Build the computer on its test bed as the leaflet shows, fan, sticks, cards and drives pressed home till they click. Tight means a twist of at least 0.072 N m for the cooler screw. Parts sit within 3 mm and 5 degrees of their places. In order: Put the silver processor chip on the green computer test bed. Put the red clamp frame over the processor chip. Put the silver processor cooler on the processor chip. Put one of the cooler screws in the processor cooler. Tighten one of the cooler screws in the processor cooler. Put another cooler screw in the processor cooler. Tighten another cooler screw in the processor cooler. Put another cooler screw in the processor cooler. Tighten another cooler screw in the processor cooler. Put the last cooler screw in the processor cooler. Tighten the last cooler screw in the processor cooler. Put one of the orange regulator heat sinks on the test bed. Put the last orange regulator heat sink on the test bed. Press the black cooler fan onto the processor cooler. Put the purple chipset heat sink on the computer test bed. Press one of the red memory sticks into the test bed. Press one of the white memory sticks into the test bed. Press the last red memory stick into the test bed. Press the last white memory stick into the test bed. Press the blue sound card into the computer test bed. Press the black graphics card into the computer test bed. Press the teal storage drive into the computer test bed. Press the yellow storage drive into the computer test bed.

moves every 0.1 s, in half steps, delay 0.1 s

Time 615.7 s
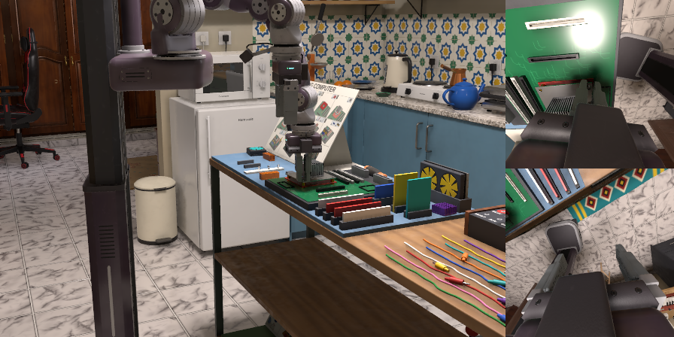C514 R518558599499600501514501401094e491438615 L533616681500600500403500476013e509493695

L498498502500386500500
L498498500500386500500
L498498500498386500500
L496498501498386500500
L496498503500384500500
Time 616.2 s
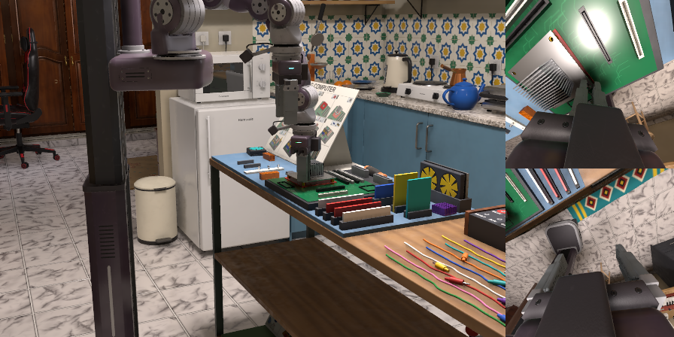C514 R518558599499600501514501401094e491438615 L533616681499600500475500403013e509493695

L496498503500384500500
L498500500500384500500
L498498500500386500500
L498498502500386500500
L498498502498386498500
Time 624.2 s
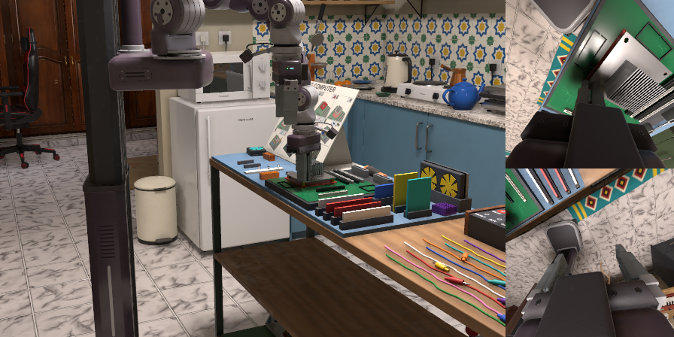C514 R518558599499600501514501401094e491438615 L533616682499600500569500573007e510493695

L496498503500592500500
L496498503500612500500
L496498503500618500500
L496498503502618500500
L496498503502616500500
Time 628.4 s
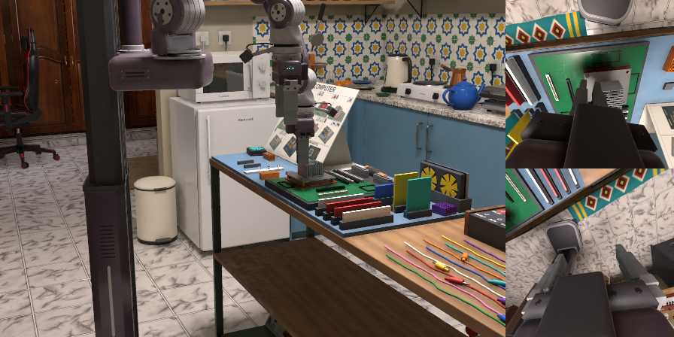C514 R518558599499600501514501401094e491438615 L532603684500600500484500599013e508482697

L477484549500436500500
L474496554500432500500
L475504556500432500500
L473508557500432502500
L474510554500432502500
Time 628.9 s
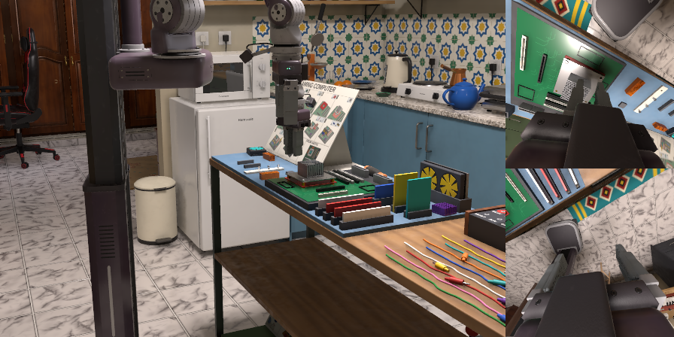C514 R518558599499600501514501401094e491438615 L526600697501600500432501573024e509475704

L474510554500430500500
L474510554500432500500
Re500500500 L474510554500432500500e495508538
Re502500500 L474510554500432500500e484512542
L474510552500432500500e496510542
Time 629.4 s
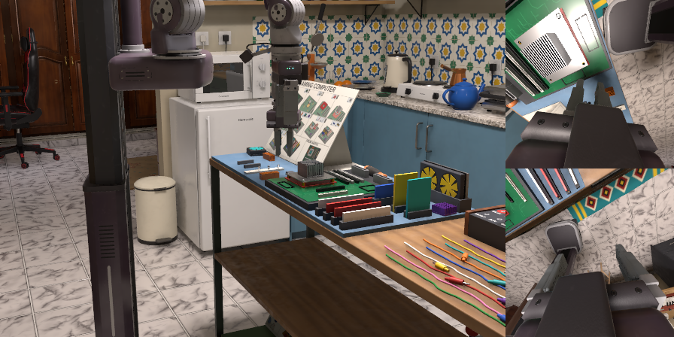C514 R518558599499600501514501401094e491438615 L520603711500600500401500517024e510476714

Re504498497 L472510555500432500500e512508538
L472512555500432500500e510508541
L472512555500432500500
L474510554500432500500
L472510555500430500500
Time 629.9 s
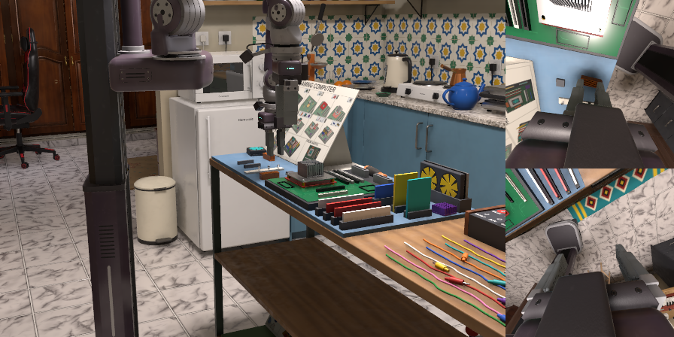C514 R518558599499600501514501401094e491439615 L514606726500600500411500454024e510478725

L474510554500432500500
L474510554500430500500
L474510554500432500500
L474510554500432500500
L474510552500432502500
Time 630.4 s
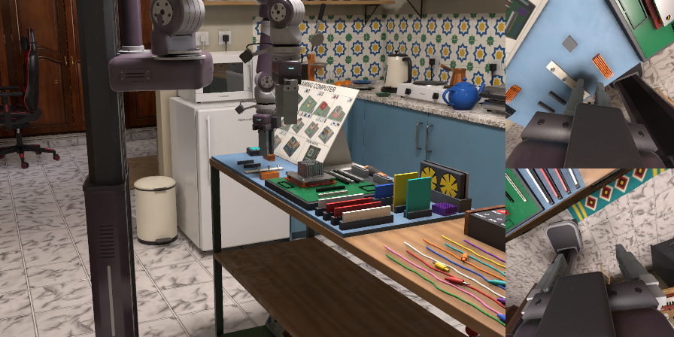C514 R518558599499600501514501401094e491438615 L507609740500600500457500410024e508481740

L474510552500432502500
L475510550502438500500
L480508543502446500500
L487504525500468500500
L494500509500488500500
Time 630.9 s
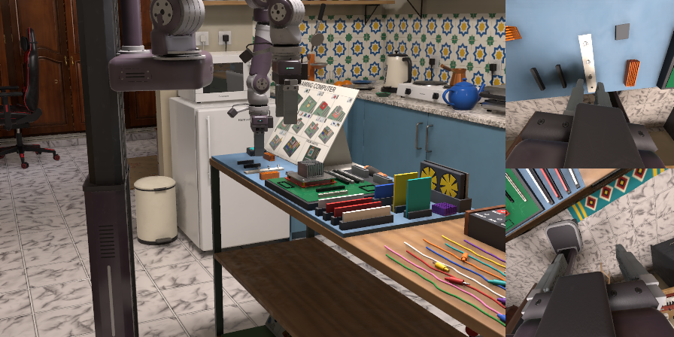C514 R518558599499600501514501401094e491438615 L501612753499600500512500401024e505484754

hold
L500498498
hold
hold
Re491506506 L499524496
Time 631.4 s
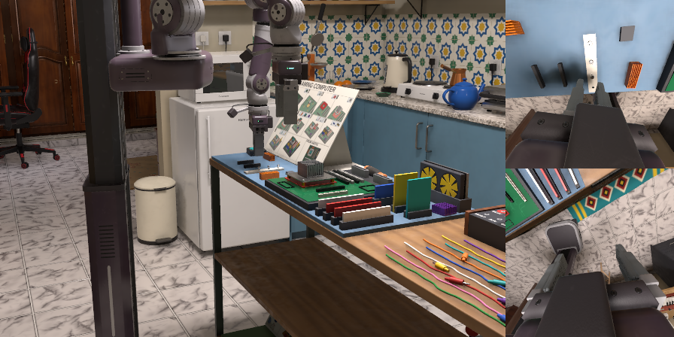C514 R518558599499600501514501401094e491438615 L501612753499600500514500401024e505485755

L500546492
L500550492
L499540496
L498524498
hold
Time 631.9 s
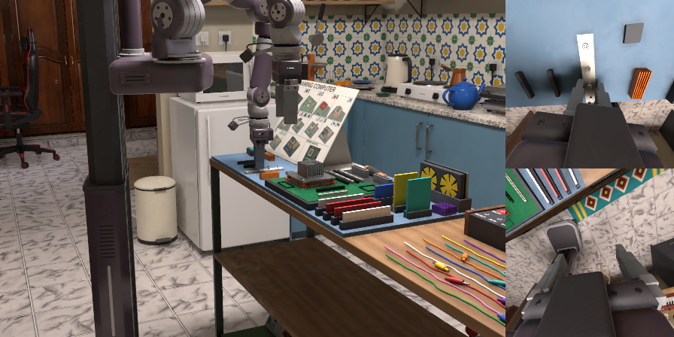C514 R518558599499600500514501401094e490439616 L502623752499600500514500401024e506495754

hold
L498498500500500500476
hold
hold
hold
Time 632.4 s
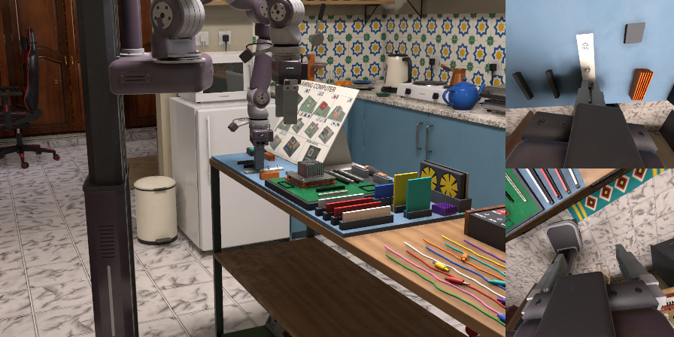C514 R518558599499600501514501401094e490439616 L502623751499600500514500401008e506496754

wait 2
L498482500
L500462498500498498500
L506446489500488500500
L518440476500474500500
L532448459500454500500
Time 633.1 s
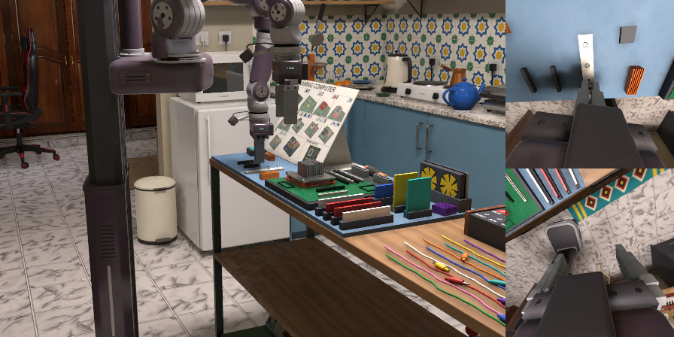C514 R518558599499600500514501401094e490439616 L502616751500600500518500402008e506489752

L546458444498440500500
L553468438498432500500
Re498500500 L553478438498430500500e520482439
L553482438500430498500e519488443
Re500500500 L553484438498430498500e519488445
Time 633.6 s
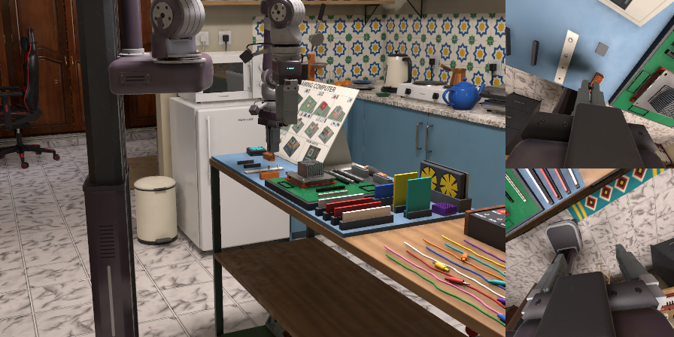C514 R518558599499600500514501401094e490439616 L514606737499600500566501425008e509479737

L555482440498432500500
L557482438500432500500e512490449
Re500502500 L557482438500430500500
L553480440500430498500
L551482439498430498500
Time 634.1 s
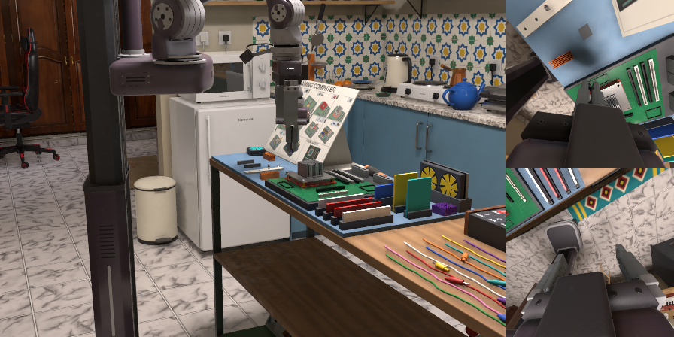C514 R518558599499600501514501401094e489440616 L529602720499600500598501479008e513476722

L551484441498430498500
L553482440500430498500
L551484441500432500500
L551490439498432500500
L549500441498432498500
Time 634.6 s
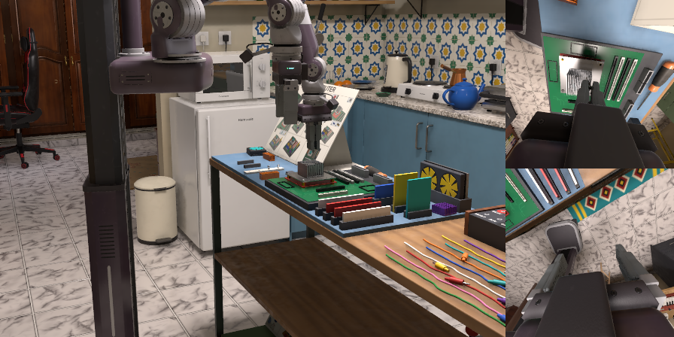C514 R518558599499600500514501401094e490439616 L543598703499600501590500543008e513477712

L547526448500436498500
L540550455500446498500
L523560473500468498500
L509554492498488498500
L500534502
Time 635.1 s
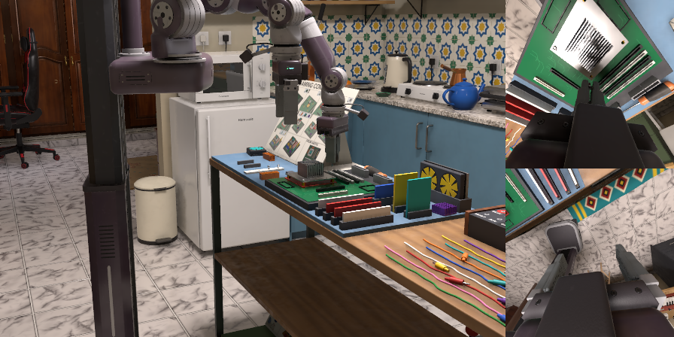C514 R518558599499600501514501401094e490439616 L555606690499600501558500581008e515493705

hold
L496500503500500498500
hold
hold
L497500505
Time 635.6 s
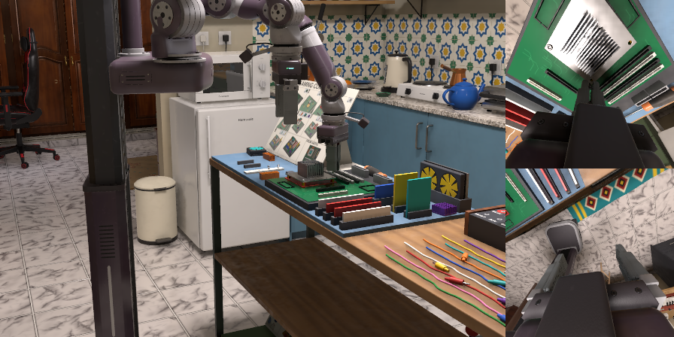C514 R518558599499600501514501401094e490439616 L555611690500600500557500582008e516497705

L498504509
L498506509
L497506505
L498504500
L498504500
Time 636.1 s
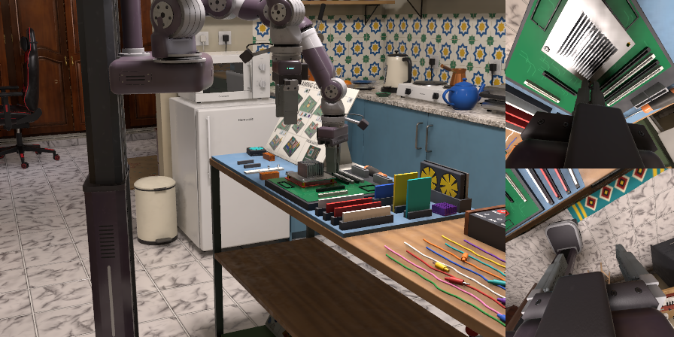C514 R518558599499600501514501401094e490439616 L555612691500600500557500582008e516498705

L498504500
L498508502
L498508502
L498508502
L498502500
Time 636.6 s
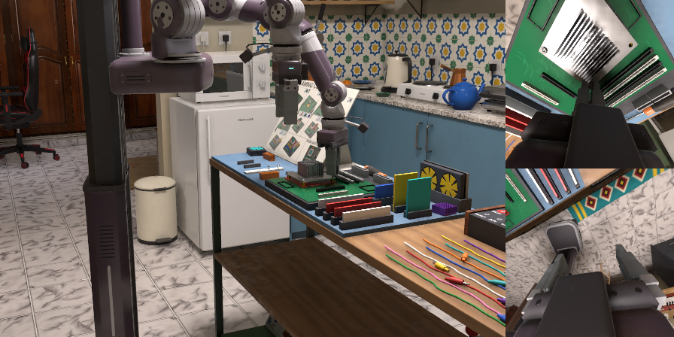C514 R518558599499600501514501401094e490439616 L555615691500600500557500582008e516500705

hold
hold
hold
L496502501
L496506501500508500500
L496504501502548500500
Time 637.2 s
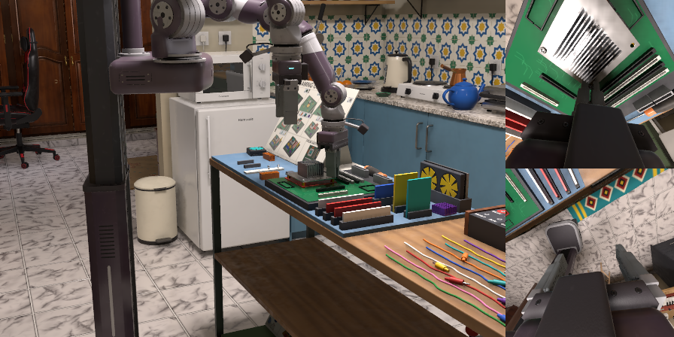C514 R518558599499600501514501401094e490439616 L555616691500600500558500582008e516501705

L496500501500590500500
L496500501500610500500
L496500501500612500500
L496500501500614500500
L498500500500614500500
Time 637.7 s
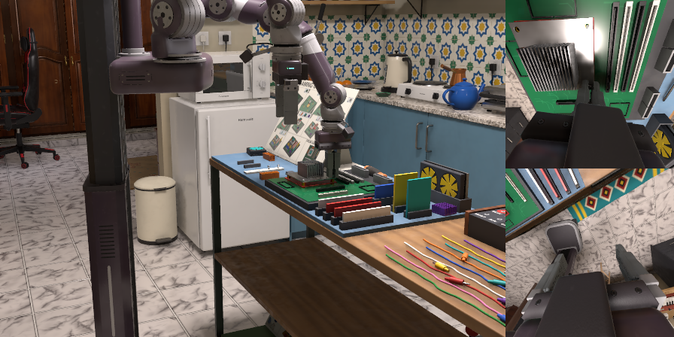C514 R518558599499600501514501401094e490439616 L554616691500600500600500509008e516501705

L498500500500614500500
L498500500500614500500
L498500500500614500500
L498500500502612500500
L498500500502614500500
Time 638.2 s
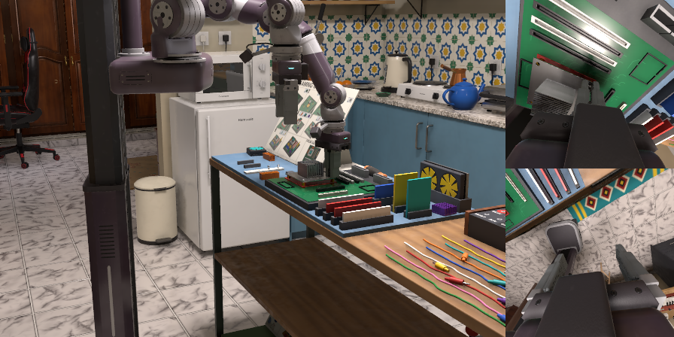C514 R518558599499600501514501401094e490439616 L554616691500600500556500417008e516502705

L498500500500614500500
L498500500500614500500
L498500500500614500500
L498500500500614500500
L498500500502614500500
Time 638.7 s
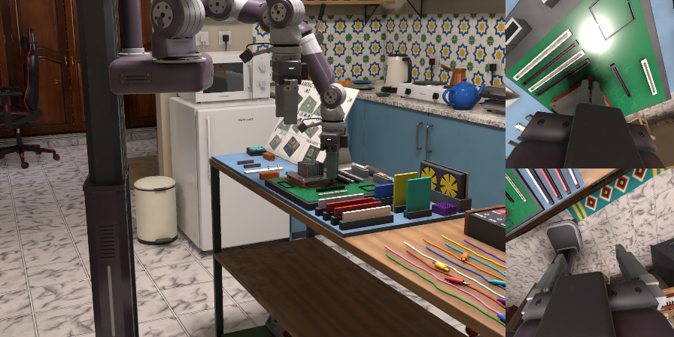C514 R518558599499600501514501401094e490439616 L554616691500600500454500411008e516502705

L498500500502614500500
L498498500500614500500
L498498500500614500500
L498498500500614500500
L498498500500614500500
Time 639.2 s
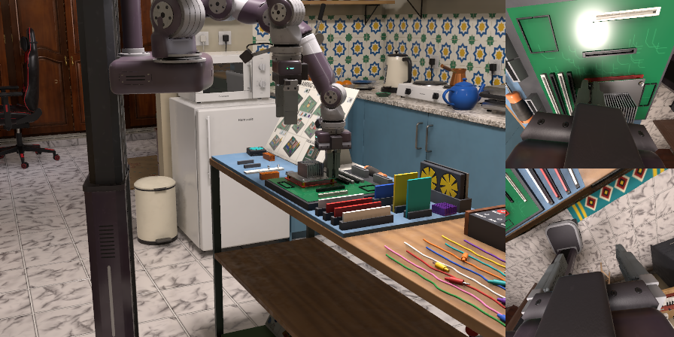C514 R518558599499600501514501401094e490439616 L554616691500600500400500497008e515502705

L498498500500614500500
L498498500500614500500
L498498500500608500500
L498498500500588500500
L498498500500562498510
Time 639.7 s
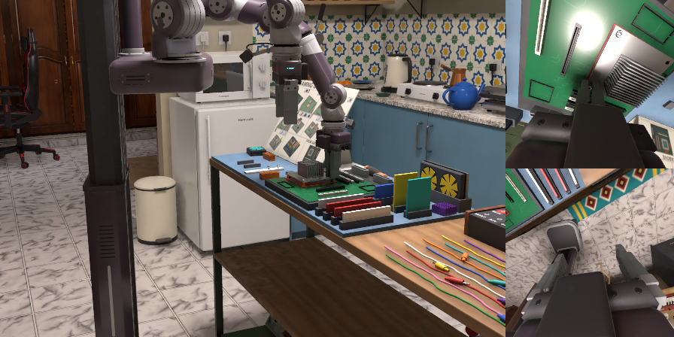C514 R518558599499600501514501401094e490439616 L554616691500600500445500584008e515502705

L496498501500532498505
hold
hold
L498500502500500500500
hold
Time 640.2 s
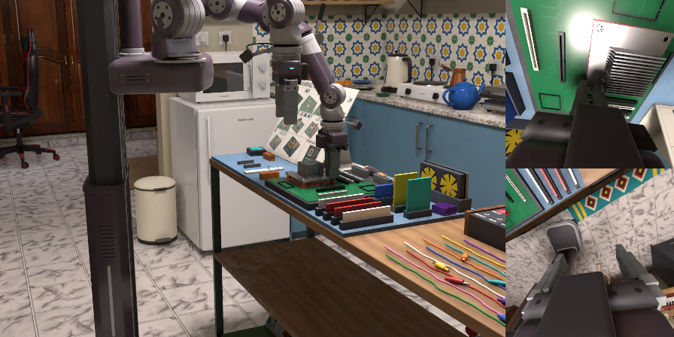C514 R518558599499600501514501401094e490439616 L554616691500600500464500593013e515502705

hold
hold
L500496500500452500500
L500496500500404500500
L500498502500388500500
L498498502498388500500
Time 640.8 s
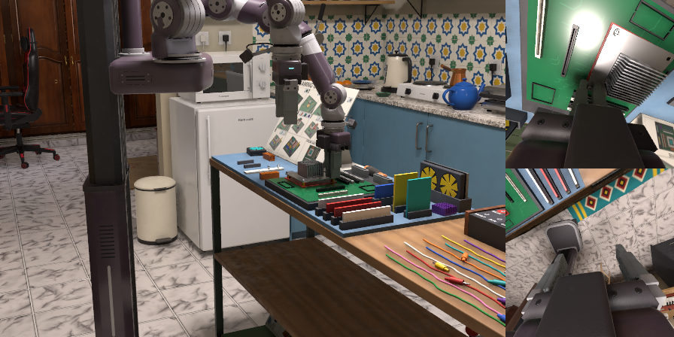C514 R518558599499600501514501401094e490439616 L555616690500600500435500576013e515502705

L498498502498386500500
L498498502500386500500
L496498501500384500500
L496498501500386500500
L498498500500386500500
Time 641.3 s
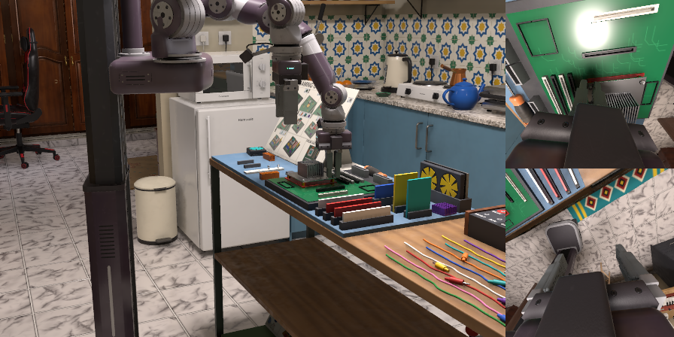C514 R518558599499600501514501401094e490439616 L555616691500600500402500480013e515502705

L498498502500386500500
L498498502498386500500
L498498502498386498500
L498498500500388498500
L496498501500388500500
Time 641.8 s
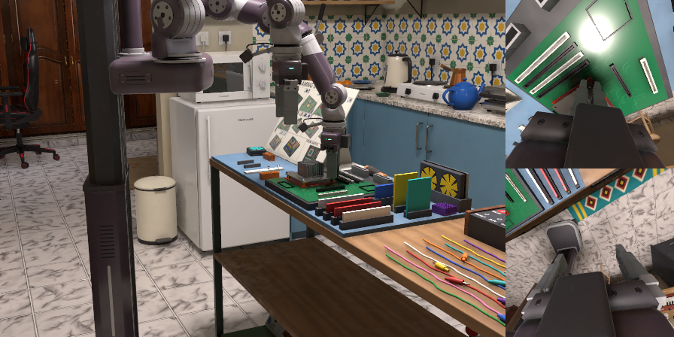C514 R518558599499600501514501401094e490439616 L555616691500600500471500404013e515502705

L496498503498386500500
L498498502498384500500e506498501
L498498500498386500500
L498498500500386500500
L498498502500386500500
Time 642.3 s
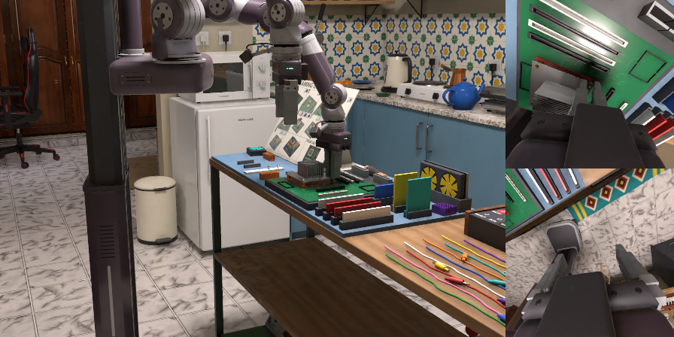C514 R518558599499600501514501401094e489440616 L555616690500600500569500428013e516502705

L496500503500386500500
L498498500500386498500
L498498500500384498500
L498498502498386498500
L498498502498390500500
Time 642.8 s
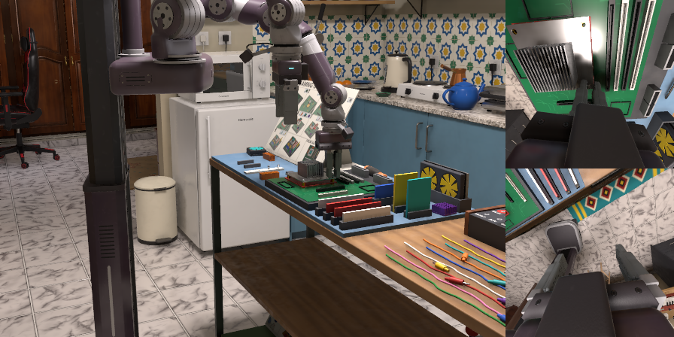C514 R518558599499600501514501401094e489439616 L555616690500600500597500526013e516502705

L496498503500412500500
L496498501500438500487
L496498501500468500500
hold
hold
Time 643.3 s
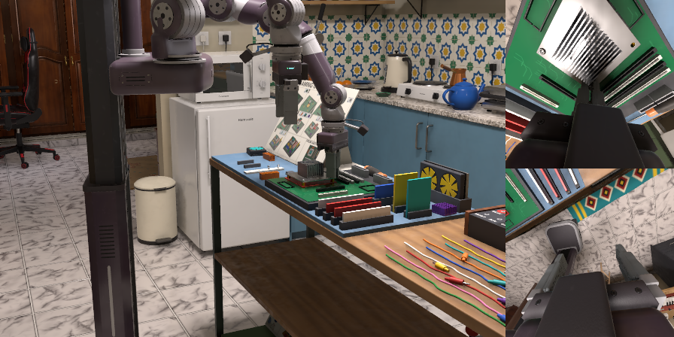C514 R518558599499600501514501401094e489439616 L555616691500600500557500582008e516502705

L496498503500508500500
L496498503500548500500
L496498503500590500500
L496498503500610500500
L498498502500614500500
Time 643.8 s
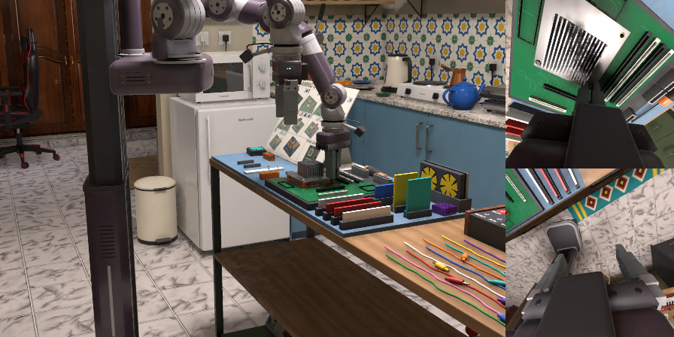C514 R518558599499600501514501401094e489439616 L555616691500600500581500558008e516502705

L498498502500614500500
L498498502500614498500
L498498502500614498500
L498498502502614500500
L498498502502614500500
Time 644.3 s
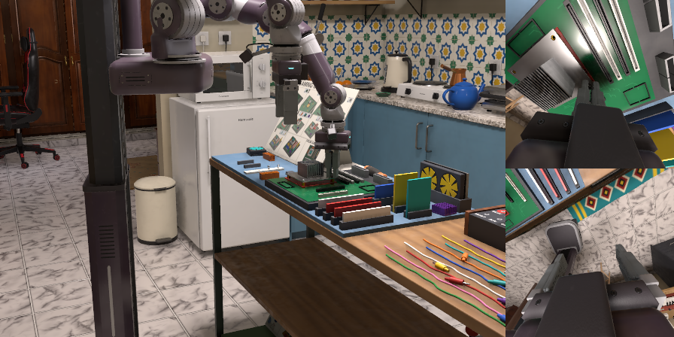C514 R518558599499600501514501401094e489439616 L554616691500600499590500457008e516502705

L498498502500614500500
L498498502500616500500
L498496502500614500500
L500496502502614498500
L500496500502614498500
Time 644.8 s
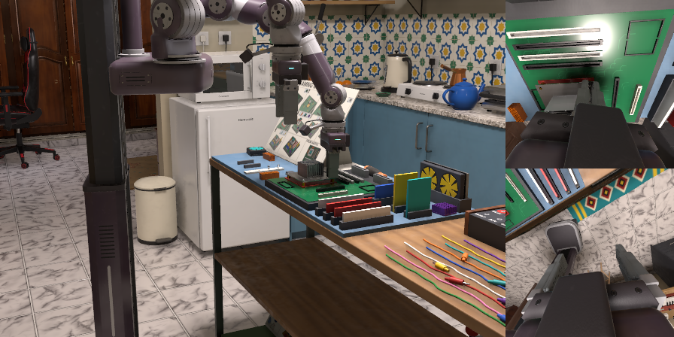C514 R518558599499600501514501401094e489439616 L554616691499600500506500400008e515502705

L500496500502614500500
L500496500500614500500
L500496500500614500500
L498496500500614498500
L498496500500614498500
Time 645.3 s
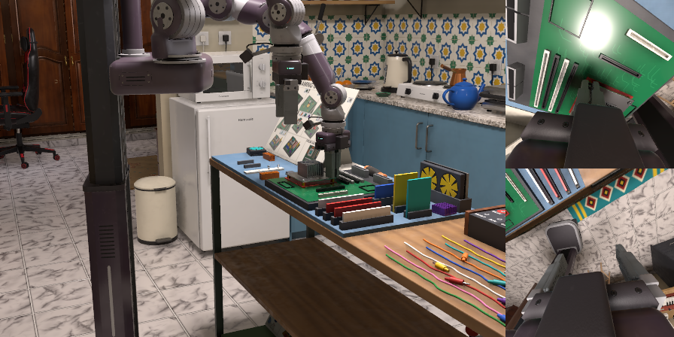C514 R518558599499600501514501401094e489439616 L554616691499600500416499446008e515502705

L498496500500614500500
L498496500500614500500
L498496500500614498500
L498496500500614498500
L498496500500610500500
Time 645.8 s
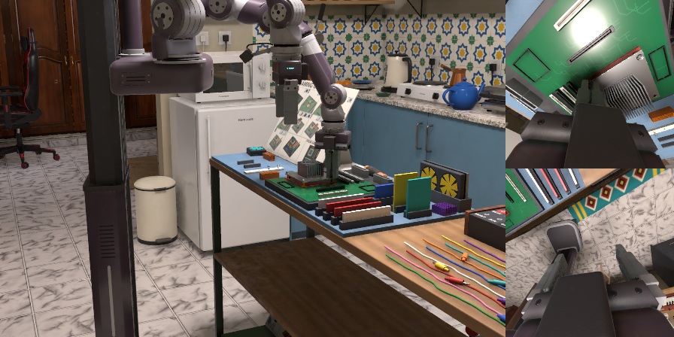C514 R518558599499600501514501401094e489439616 L554616691500600500412500548008e515502705

L498496500500588500500
L498496500500562500510
L498496500500532500505
L498496500500510500500
hold
